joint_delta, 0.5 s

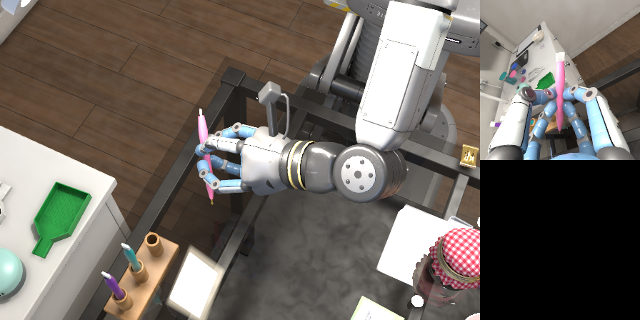R joints -7 59 71 -67 75 -59, 514 -145 155, 6 -89 -45, -15 44 -89, 14, tips 0 -14 122, 14 0 121, 0 14 121, -14 0 121. Torso joints 185. Camera 815 63 838, -41 -22 -89, -44 90 -2

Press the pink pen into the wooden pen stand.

R503567459324487416486t500506497i492498496m501491496r508498497
